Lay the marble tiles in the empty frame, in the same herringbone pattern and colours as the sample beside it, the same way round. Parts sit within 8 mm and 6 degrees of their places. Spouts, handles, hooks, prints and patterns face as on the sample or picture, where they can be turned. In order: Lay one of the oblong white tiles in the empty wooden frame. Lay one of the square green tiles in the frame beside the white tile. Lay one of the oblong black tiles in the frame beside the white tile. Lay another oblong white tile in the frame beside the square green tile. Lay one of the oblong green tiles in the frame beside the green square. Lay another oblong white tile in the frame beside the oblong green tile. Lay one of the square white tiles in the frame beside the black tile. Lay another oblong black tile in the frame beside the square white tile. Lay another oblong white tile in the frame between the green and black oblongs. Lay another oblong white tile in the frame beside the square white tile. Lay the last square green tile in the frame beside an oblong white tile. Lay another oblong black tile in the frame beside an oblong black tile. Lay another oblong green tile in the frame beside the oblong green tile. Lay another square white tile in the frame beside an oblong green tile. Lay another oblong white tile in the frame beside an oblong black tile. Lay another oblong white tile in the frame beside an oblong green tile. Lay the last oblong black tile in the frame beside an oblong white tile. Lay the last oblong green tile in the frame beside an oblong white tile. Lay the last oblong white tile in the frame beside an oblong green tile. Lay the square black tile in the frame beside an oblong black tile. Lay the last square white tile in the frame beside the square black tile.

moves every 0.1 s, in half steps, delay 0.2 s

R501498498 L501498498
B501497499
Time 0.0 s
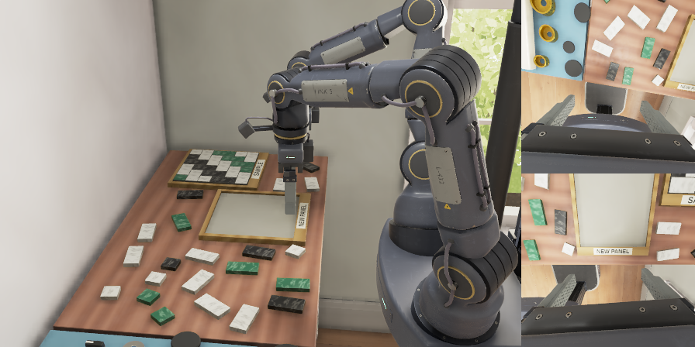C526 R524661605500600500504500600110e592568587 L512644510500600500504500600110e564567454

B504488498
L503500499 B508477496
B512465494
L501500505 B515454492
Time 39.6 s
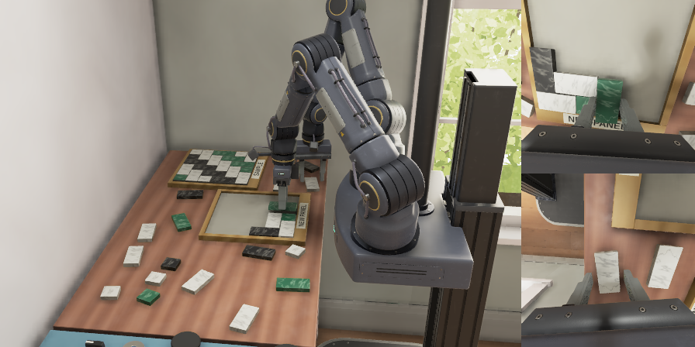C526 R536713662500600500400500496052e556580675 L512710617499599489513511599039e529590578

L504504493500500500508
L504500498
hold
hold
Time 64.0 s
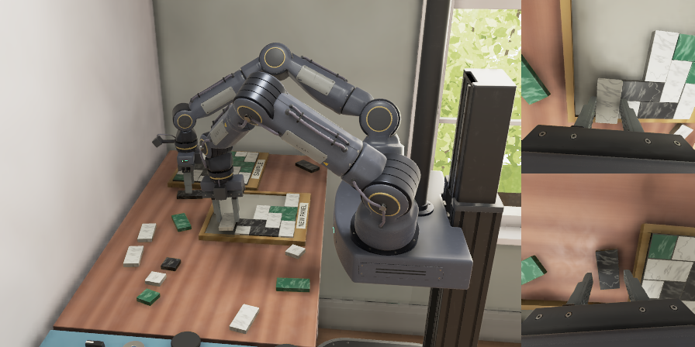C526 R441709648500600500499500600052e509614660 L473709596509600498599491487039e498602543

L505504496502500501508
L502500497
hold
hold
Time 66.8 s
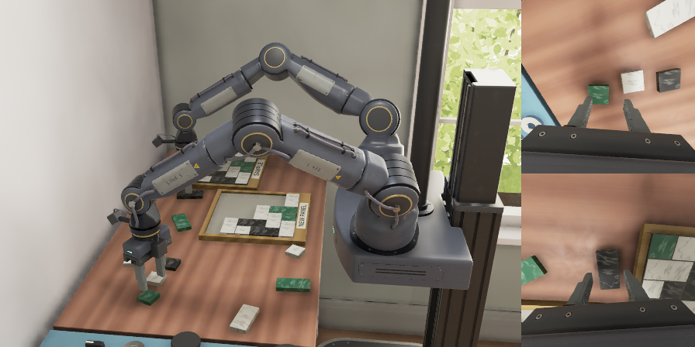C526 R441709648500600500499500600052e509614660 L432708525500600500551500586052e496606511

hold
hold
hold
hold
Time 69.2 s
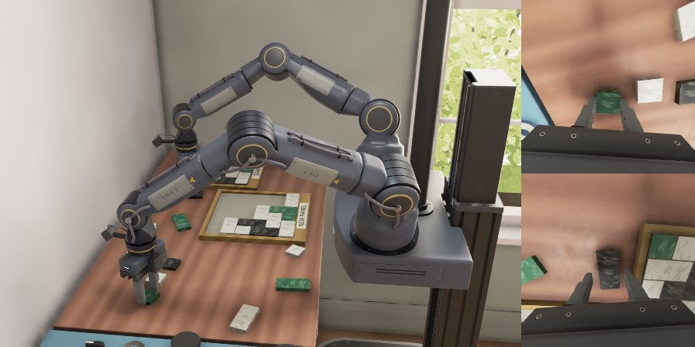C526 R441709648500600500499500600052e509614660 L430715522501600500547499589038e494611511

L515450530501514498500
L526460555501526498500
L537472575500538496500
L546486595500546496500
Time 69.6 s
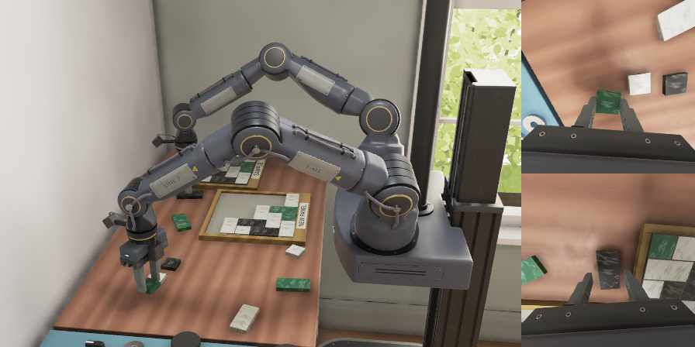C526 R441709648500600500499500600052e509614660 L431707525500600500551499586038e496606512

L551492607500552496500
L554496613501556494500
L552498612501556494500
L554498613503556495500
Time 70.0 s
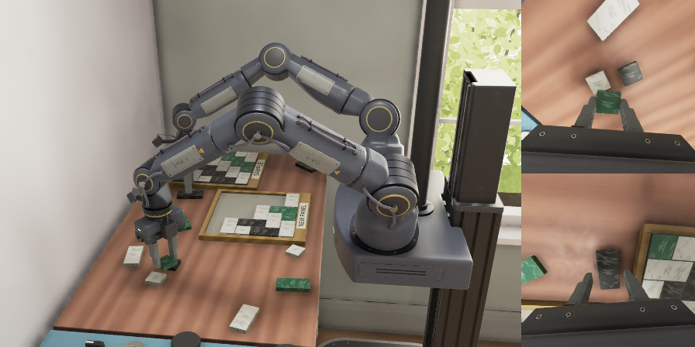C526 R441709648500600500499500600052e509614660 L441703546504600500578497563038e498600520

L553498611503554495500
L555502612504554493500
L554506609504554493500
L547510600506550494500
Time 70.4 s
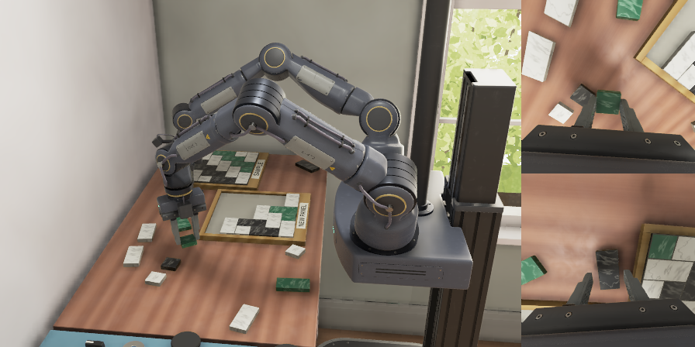C526 R441709648500600500499500600052e509614660 L452703569508600499596493527038e498600530

L541512587505544496500
L530512562504532498500
L522510541503520499500e490520520
L511506521503510499500
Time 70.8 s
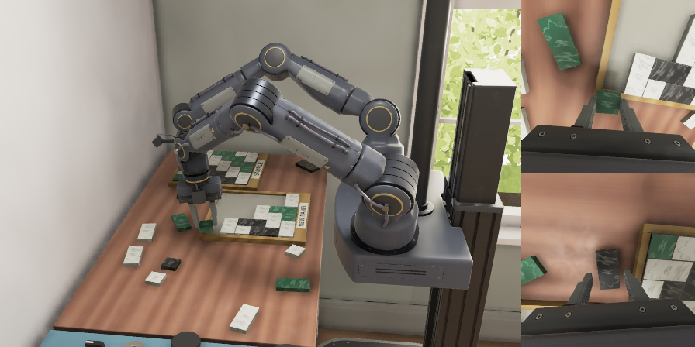C526 R441709648500600500499500600052e509614660 L461706589511599499599489494038e496604539

hold
hold
hold
hold
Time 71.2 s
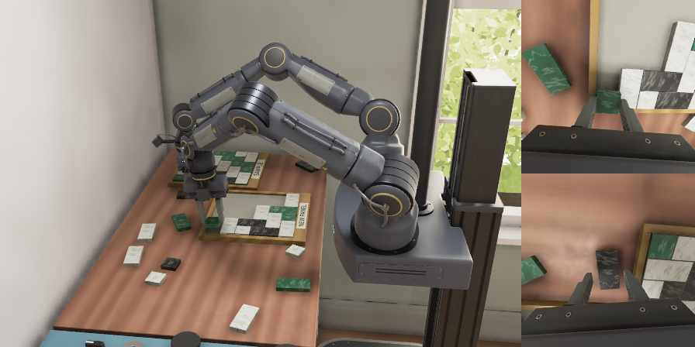C526 R441709648500600500499500600052e509614660 L463707593512599499598488487038e495606540

hold
L500498496
hold
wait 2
R502508501 L503504499498500499500
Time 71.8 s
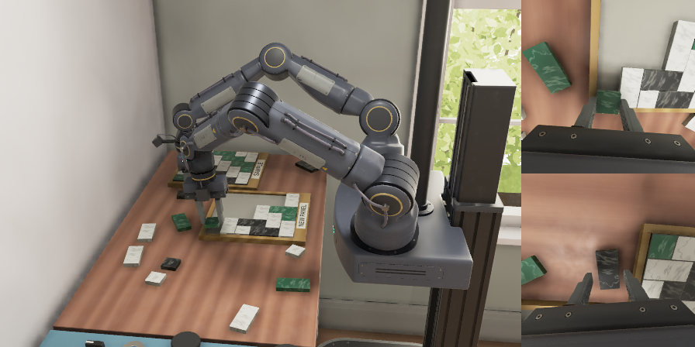C526 R441709648500600500499500600052e509614660 L463707592512599499598488487038e495606539

R502518501 L503512499
R502524501 L502518501
R501522498 L500520500
R501514498 L502516497
R503506499500500500479 L501510494500500500510
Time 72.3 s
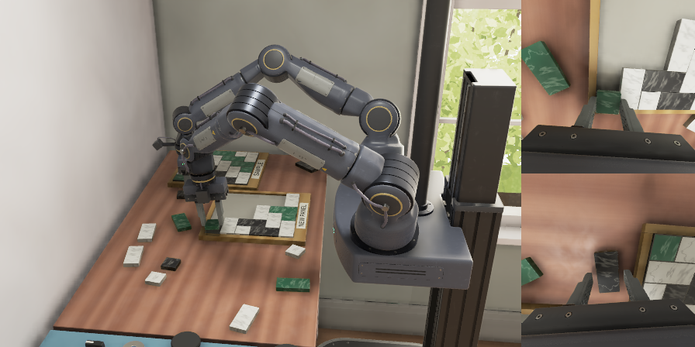C526 R440713648500600500499500600052e508617660 L463710593512599498598488487038e494608541

R503502499 L502504497500500500508
hold
L498500499
hold
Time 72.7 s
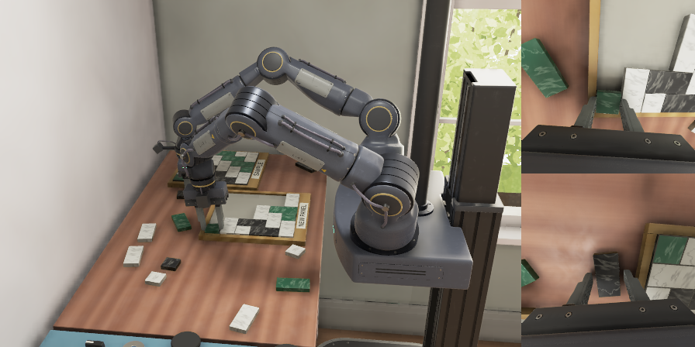C526 R441715648500600500499500600052e508617660 L463712592513599498598487487044e494609541

hold
R501496498 L501498498
R501480498 L501488498
R504462498500500500490 L504478498500498500505
R510450492 L513470489499490502500
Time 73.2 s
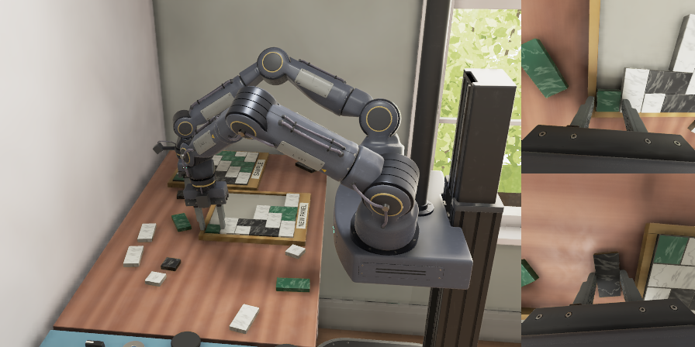C526 R441715648500600500499500600039e508617660 L463712592512599498598488487046e494609541

R519448483499502502500 L524470475497480501500
R532460470497504501500 L542476453496466502500
R545472459496504500500 L558484434495452504500
R557484448496506500500 L575490417494438506500
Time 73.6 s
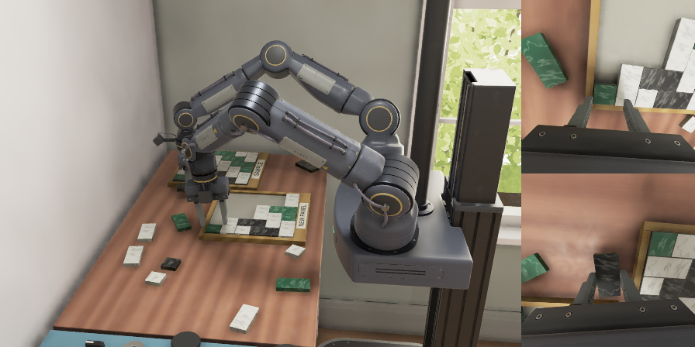C526 R443706646500600500499500600039e512609660 L466706589512599498599488496051e498601537

R562490442495506501500 L581496411494430506500
R566496439495506501500e523466497 L587498405494426506500
R565498441496506500500e521470496 L587498405494426506500
R566498439494506499500 L587498405497426505500
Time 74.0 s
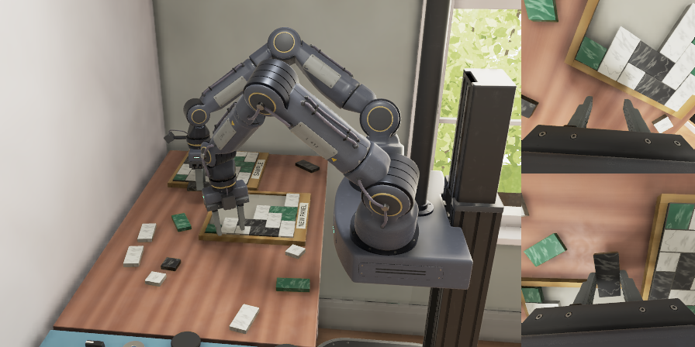C526 R454703635499600496503504600039e517600659 L480705572508600499591493540051e509587529

R566498439494506499500 L584500406497426505500
R565500441496506500500 L587504405497426505500
R565504441496506500500 L587506405497426505500
R559508447495506501500 L579512414498432503500
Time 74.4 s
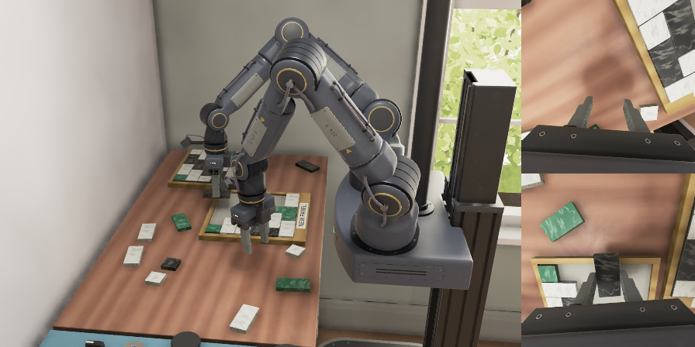C526 R465703625499600493507507600039e520596658 L495705555505600500564497577051e519579524

R551514453496506500500 L567516426498440503500
R539514465496504500500 L552518445498456503500
R528512477 L535514465499472502500
L518508481500486500500
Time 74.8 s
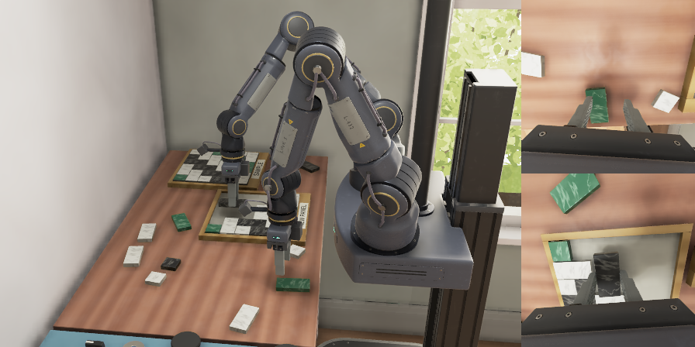C526 R478705613499599490512510599039e522591653 L512708536501600500517500599051e527573523

R505500496
hold
L502500501
hold
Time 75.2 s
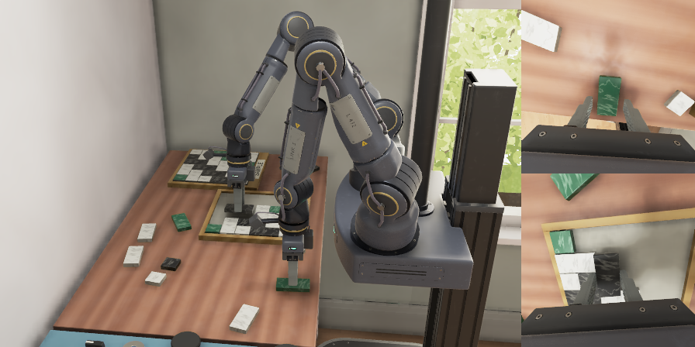C526 R481707610499599489512511599039e522591652 L515709532500600501508499600051e527574523

hold
R503498499500502500500
hold
L502500501
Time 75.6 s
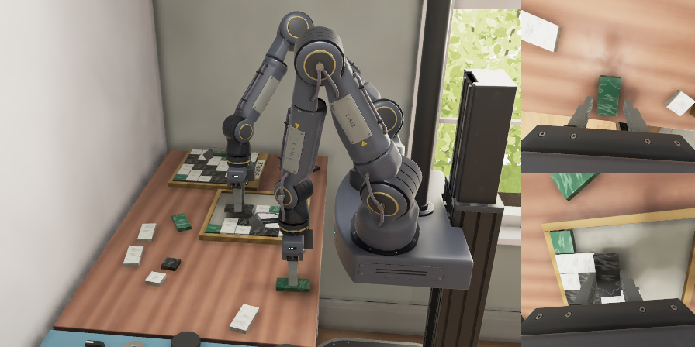C526 R481707610499599489512511599039e522591652 L515709532500600500508500600051e527574523

hold
hold
hold
R502506501 L502508501
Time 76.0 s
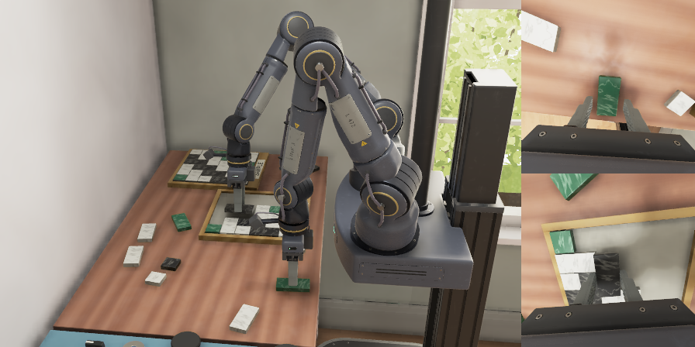C526 R481707610499599489513511599039e522591652 L515709532501600500508500600051e526574523

R502514501497498501500 L502518501499500502500
R501520503 L502524501
R502522501 L503522499
R504516498 L503514499
R505510496502500501510 L501508498500500500479
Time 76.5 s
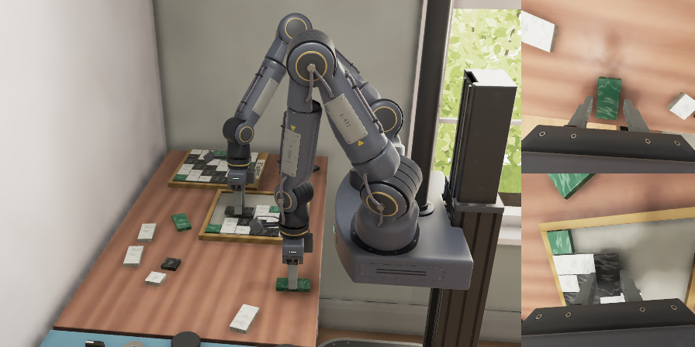C526 R481710611499599488512512598039e520593652 L515713533500600500508500600051e521577529

R505504496500500500508
R504500498500500500500
L502500501
hold
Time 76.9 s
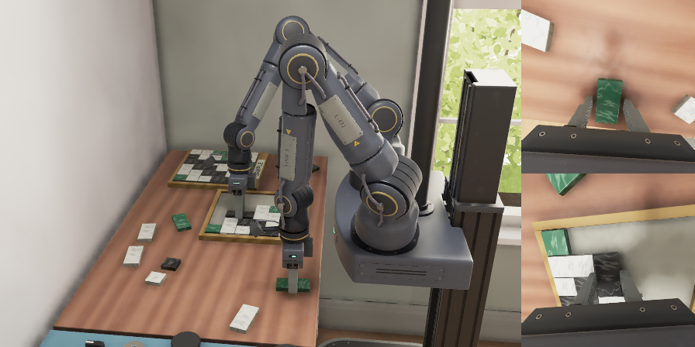C526 R481712610498599488512512599039e519594651 L515715532500600500508500600051e519578530

R500500500
L502496501
R501500494 L502482501
R502496489 L502466501502502501500
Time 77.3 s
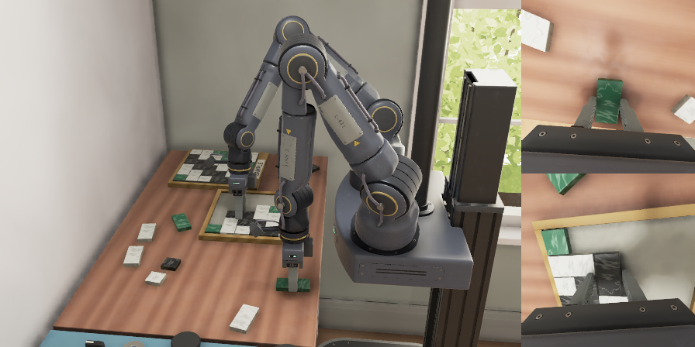C526 R481712610498599488512512599047e519594651 L515715532500600500508500600039e520578530

R501490494 L501454510502510501500
R502480504500500500505 L499450521500520500500
R510472515500502500500 L497460540497538501500
R519468530500506500500 L494474557497552501500
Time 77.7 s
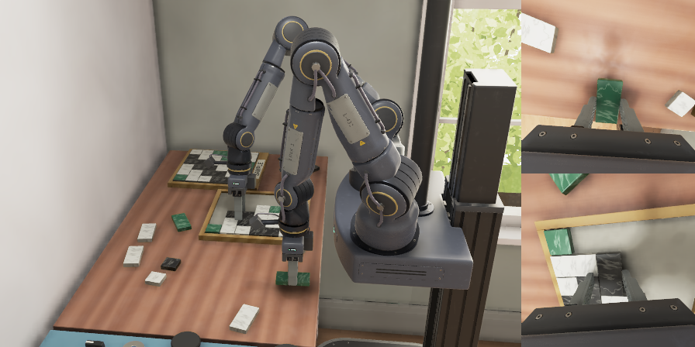C526 R481711609499599488512512599047e520593651 L515708534500600500513500599039e530572522

R532474552501512498500 L492486572498568499500
R544482570504518498500e546474539 L490492580497578498500
R556490587504522498500e552474542 L490498583497580498500
R562494600504524498500e558474544 L492498584498580499500
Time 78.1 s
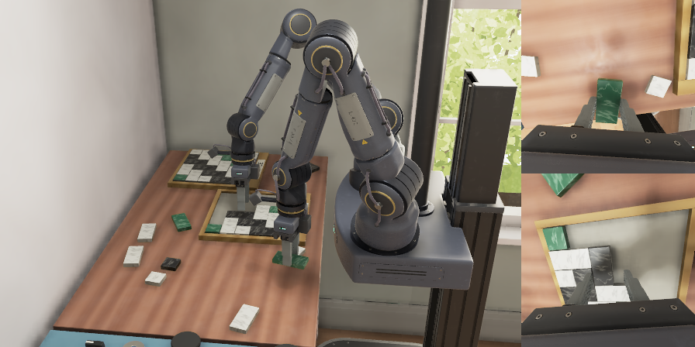C526 R484706615498599488516512598052e525589654 L514703544500600499544501590039e532571524

R564498603504524498500 L490498583498578499500
R566500604505524496500 L490500583498578499500
R564500603505526496500 L490500583498580496500
R565498602504526498500 L491498581498580496500
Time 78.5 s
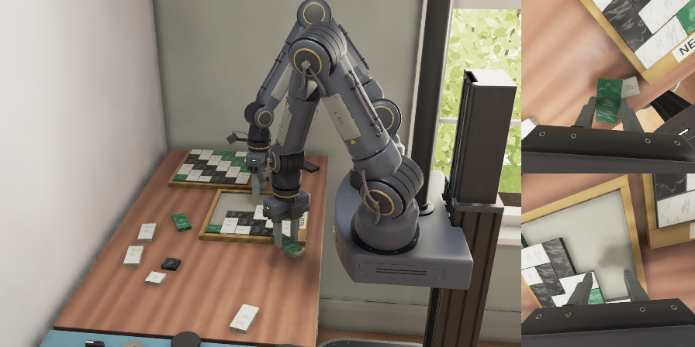C526 R498705637498600492534508594052e540582665 L511703563499600496589502545039e524575534

R567498603504526498500 L489498582498580496500
R567498603505524499500 L490498580498578496500
R566500604505526499500 L490500583498580496500
R564500603505526499500 L490500583498580496500
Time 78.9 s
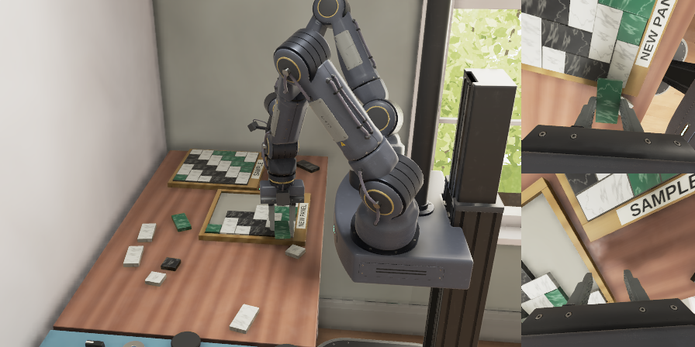C526 R511705658499600494551505586052e553579670 L509703581500600494599500489039e517581541

R566502604504526498500 L490500583497582493500
R564506601504524498500 L489498582497580493500
R558512590505522499500 L490498580499578495500
R552516582505520499500 L490498583499582495500
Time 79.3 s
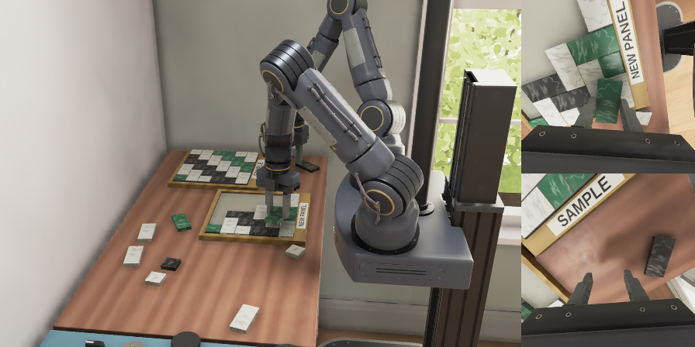C526 R525705680499600497566503575052e562578674 L507703598500600492578495437039e510589549

R537516559504514500500 L491502581497580493500
R528514540503510499500 L489506582497580493500
R515508518 L491510574497572493500
L493512563499564495500
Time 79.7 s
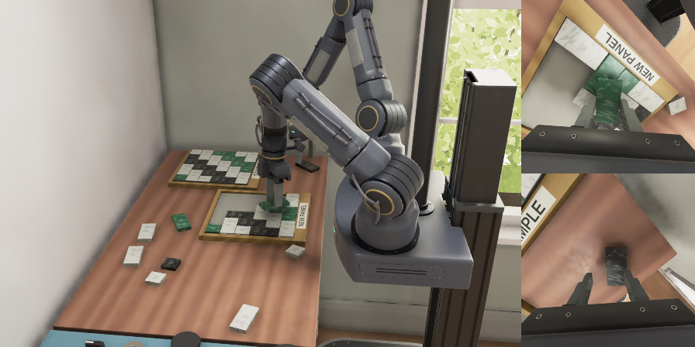C526 R533708694500600500574501567052e564579677 L505703613499600490538491408039e506597556

L497512545499546495500
L498510531499532497500
L499506513
L501502503
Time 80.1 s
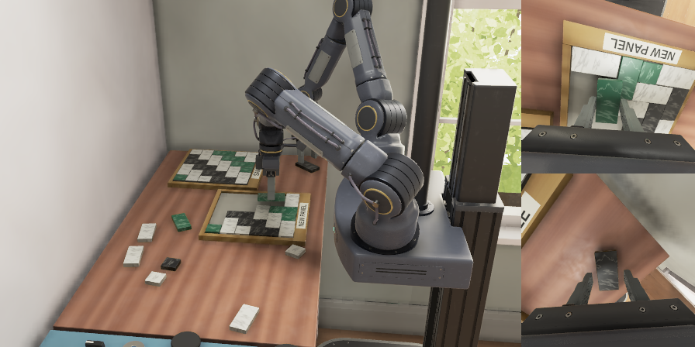C526 R535710696500600500576500566052e564580678 L503706626499599488494488401039e503607566

hold
L501498498500500500500
hold
hold
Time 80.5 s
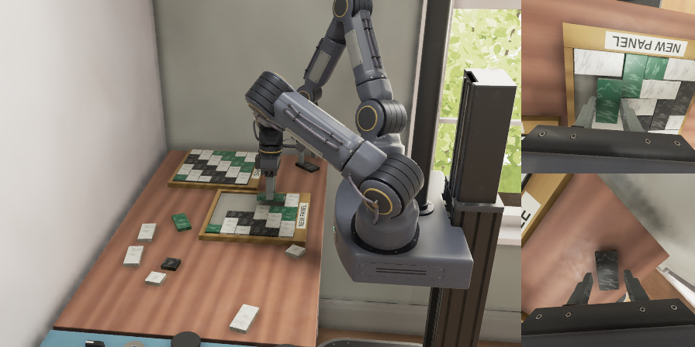C526 R535710696500600500575500566052e564580678 L503707628499599488487488401039e503609568

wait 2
L502496497
L500496496
hold
L502498497
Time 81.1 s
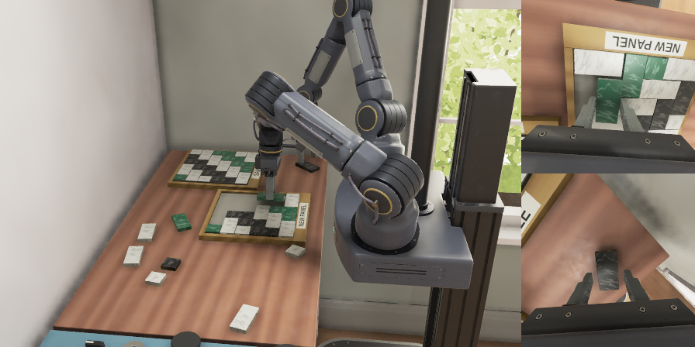C526 R535710696500600500575500566052e564580678 L503707628499599488487488402039e503609568

hold
hold
L501506498503500499500
L501512498
L501520498
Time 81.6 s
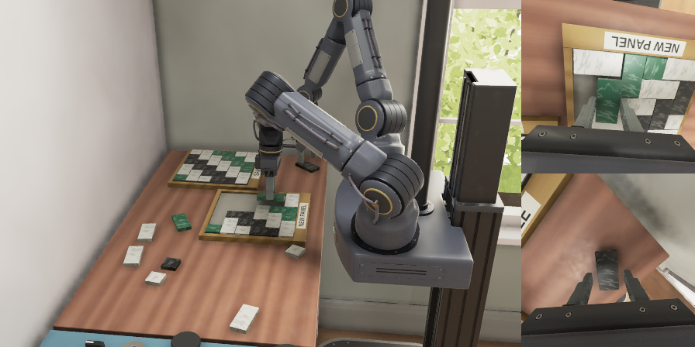C526 R535710696500600500575500566052e564580678 L503707628499599489487489401039e503609567

L503520499
L505516496
L506510494502500501510
L503504495502500501508
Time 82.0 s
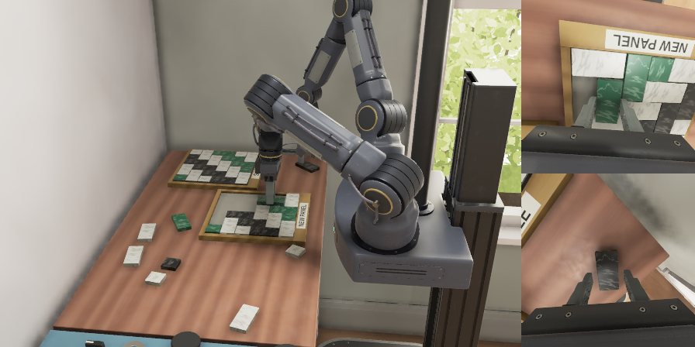C526 R535710696500600500575500566052e564580678 L503711628499599489487489401039e503610568

hold
hold
hold
L502498492
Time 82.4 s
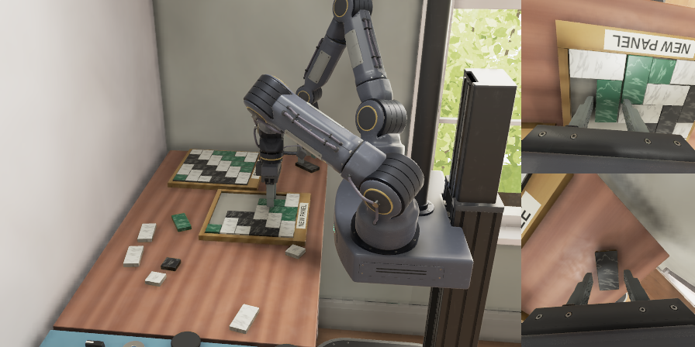C526 R535710696500600500575500566052e564580678 L504712628499599490487490401047e502611568

L502496489
L500490493
L502482497500500500505
L505472487500494500500
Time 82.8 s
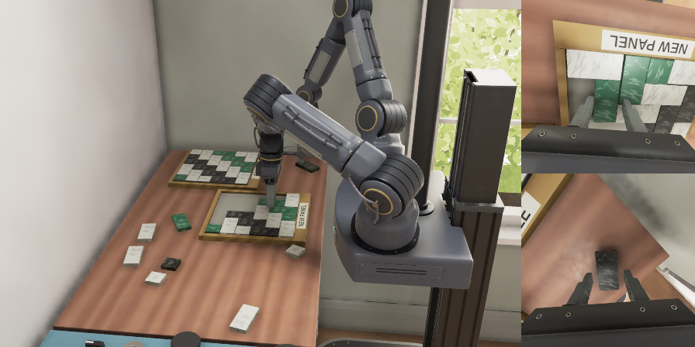C526 R535710696500600500575500566052e564580678 L504711626499599490487490401047e502610567

L510468471502484501500
L514472445503470502500
L521482422505458503500e503454439
L526490401504448505500
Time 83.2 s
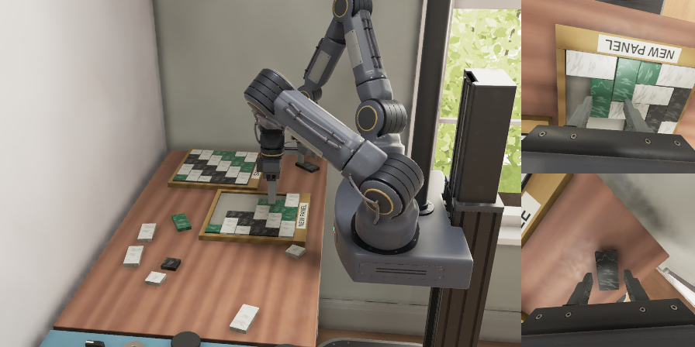C526 R535710696500600500575500566052e564580678 L505706621499600491498491400052e503604561

L529494392505442503500
L531496388505440503500
L532500384505436503500
L531502386505436503500
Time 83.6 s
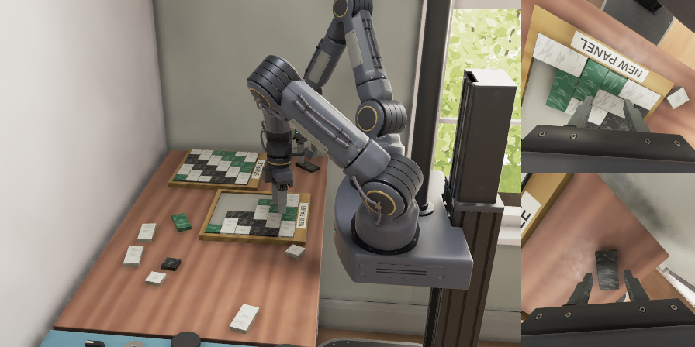C526 R535710696500600500575500566052e564580678 L510705600499600495537495407052e507592547

L530506387506438501500
L527512395506444501500
L525518408504452500500
L518518434503464499500
